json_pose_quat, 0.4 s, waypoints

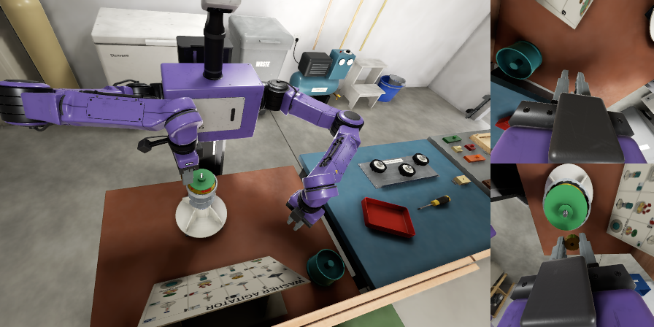R 360 -134 298, 0 -1 -100, 99 16 0, 28. L 525 183 183, 0 0 -100, -91 -42 0, 17. Base. Camera 761 -153 829, -59 29 -75, 28 95 15
{"right": {"position": [0.360, -0.134, 0.298], "rotation": [0.001, 0.649, 0.760, -0.002], "gripper": 0.028}, "left": {"position": [0.525, 0.183, 0.183], "rotation": [0.002, -0.843, 0.538, -0.001], "gripper": 0.017}, "base": [0.000, 0.000, 0.000]}

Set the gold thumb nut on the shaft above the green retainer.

{"right": {"position": [0.349, -0.087, 0.304], "rotation": [-0.001, 0.614, 0.789, 0.001], "gripper": 0.018}, "base": [0.000, 0.000, 0.001]}
